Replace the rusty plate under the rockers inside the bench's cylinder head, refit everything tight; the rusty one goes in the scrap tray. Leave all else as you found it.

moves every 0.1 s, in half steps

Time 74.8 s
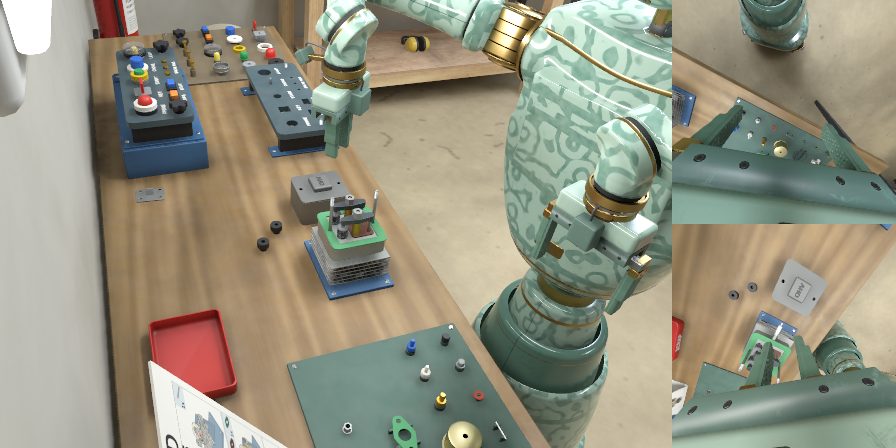C540 R509636459500600500554500584030e514585531 L589638389500600500560500420110e640566340

R534488406500570500500
R526502430500570500500
R515518461498568501500
R506522487498550501500
R502518499
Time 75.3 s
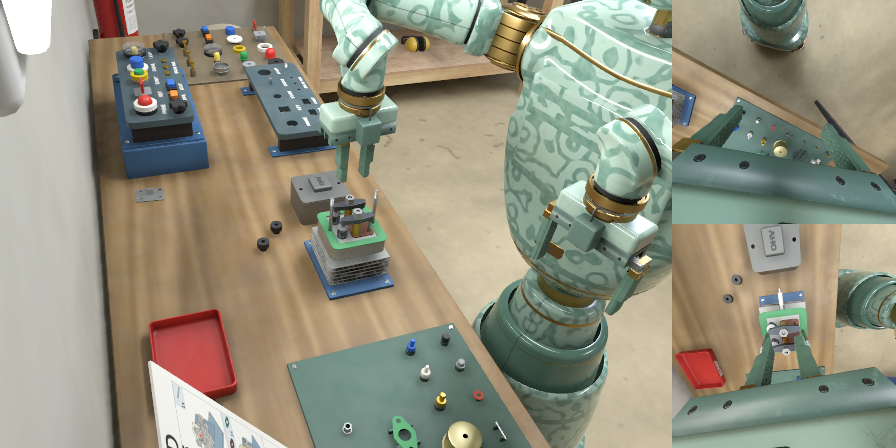C540 R514637443500600500592500540030e510587516 L589638389500600500560500420110e640566340

hold
R501502502500500500500
hold
hold
R500518500500472500497
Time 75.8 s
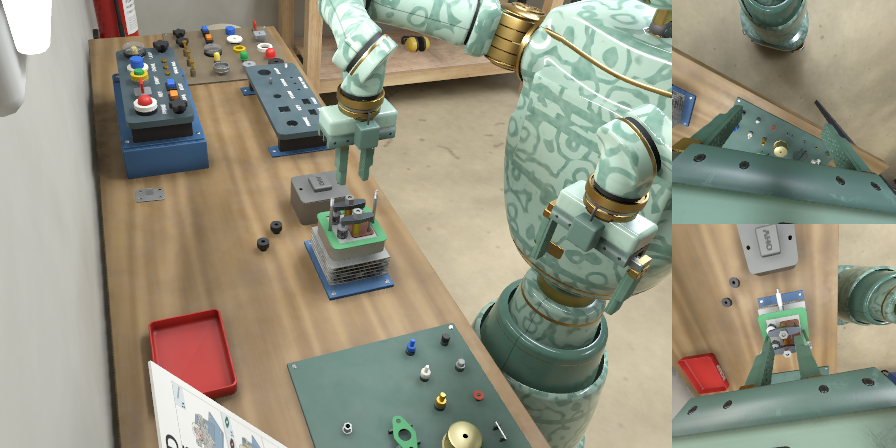C540 R514639443500600500592500540030e510588516 L589638389500600500560500420110e640566340

R501536497500444500500
R501542497500434500500
R500536500500442500500
R501526502499464498500
R501518502
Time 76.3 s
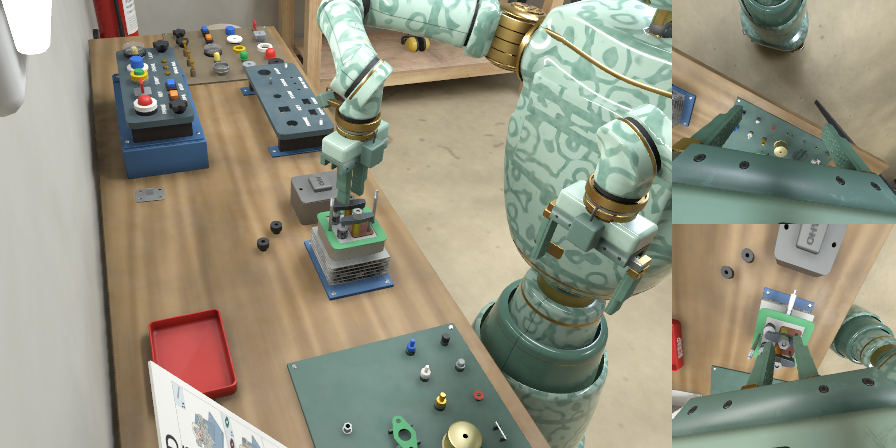C540 R514648443501600500565500576027e509591515 L589638389500600500560500420110e640566340

R500512500
R500508500501500502474
hold
R502502499498500501500
hold
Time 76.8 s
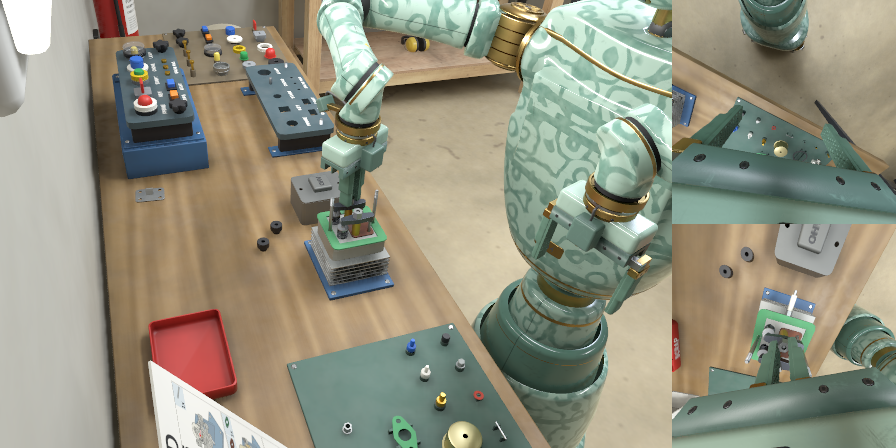C540 R514649443500600500565500576013e509591515 L589638389500600500560500420110e640566340

hold
hold
R500500500500458500500
R500500500500414500500
R500500500499392498500
R500500500501392497500e502480496
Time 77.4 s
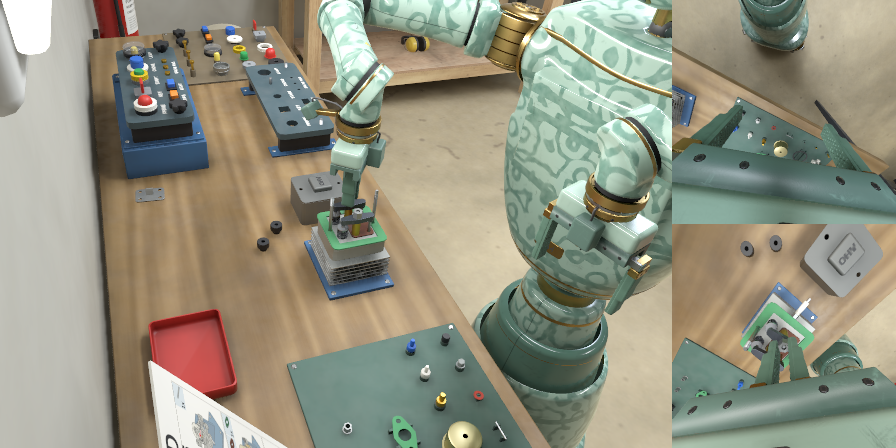C540 R514649443500600500521500598013e510590515 L589638389500600500560500420110e640566340

R500500500501392497500
R500500500500392500500
R500500500500392500500
R500500500499392498500
R500500500501392497500
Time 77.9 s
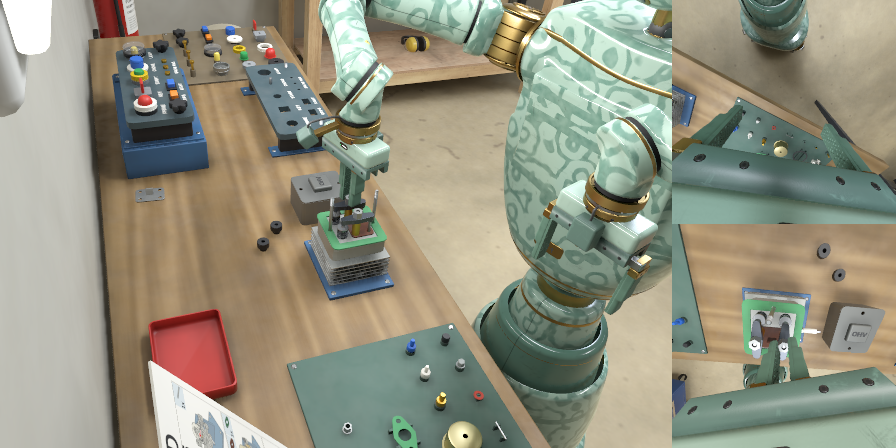C540 R514649443500600500431500572013e510586515 L589638389500600500560500420110e640566340

R500500500501392497500
R502500499499392498500
R502500499499392498500
R502500499499392498500e506480494
R502500499499394498500
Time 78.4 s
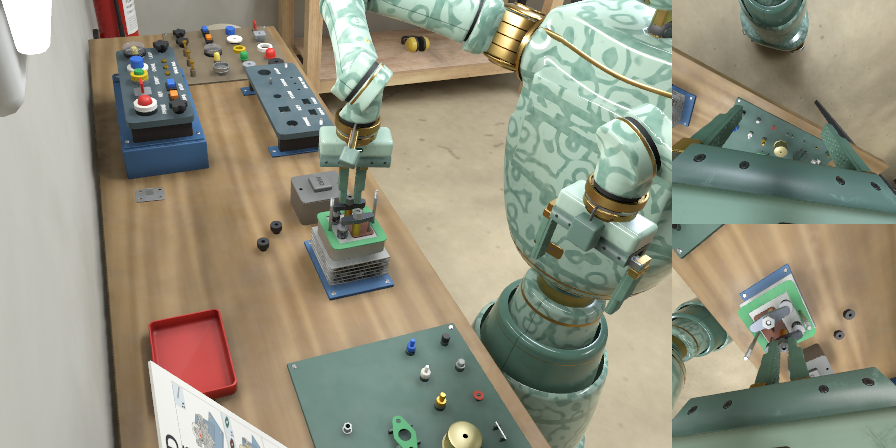C540 R514649443500600500401500483013e511582514 L589638389500600500560500420110e640566340

R502500499501394497500
R502500499501392497500
R502500499501392497500
R502500499501392497500
R503500501501392497500
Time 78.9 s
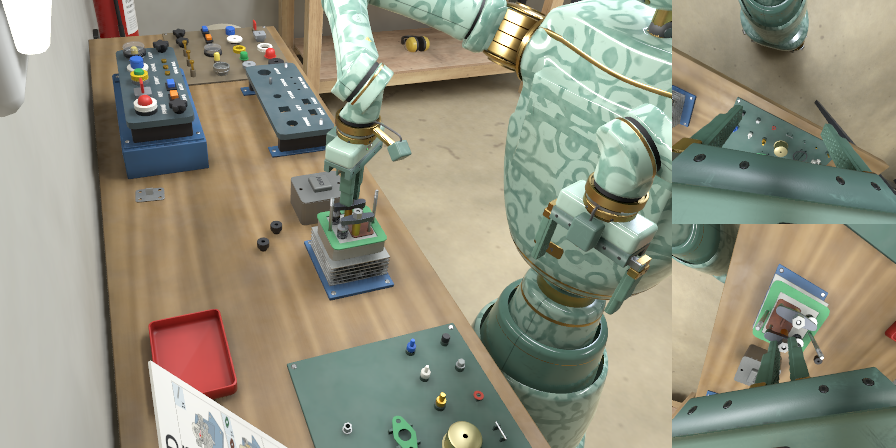C540 R514649443499600500458500409013e511579514 L589638389500600500560500420110e640566340

R503500501501392497500
R503500501501392497500
R503500501501392497500
R503500501501392497500
R503500501501400497511
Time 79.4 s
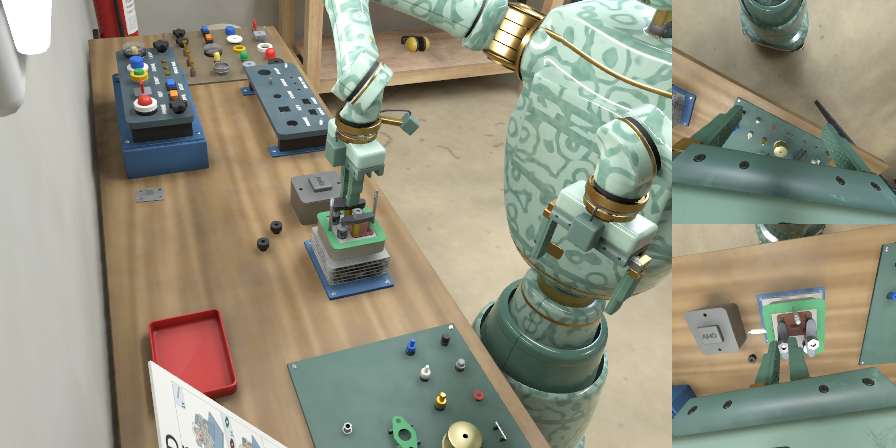C540 R514649443499600500552500415013e512577514 L589638389500600500560500420110e640566340

R501500502502436499500
R501500502502474499500
hold
R502500499500508500500
R502500499498548501500
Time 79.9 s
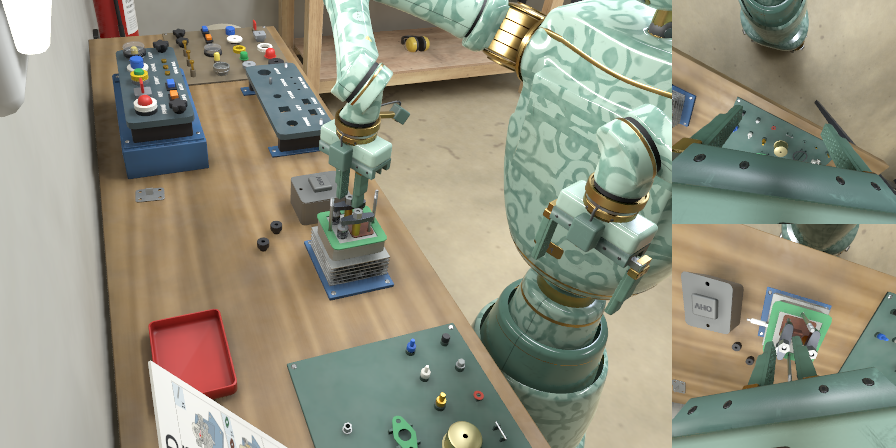C540 R514649443500600500573500432024e512577513 L589638389500600500560500420110e640566340

R501498502498590501500
R501498502501612502500e499504498
R500500500501616502500
R500500500501616502500
R501498502498616501500
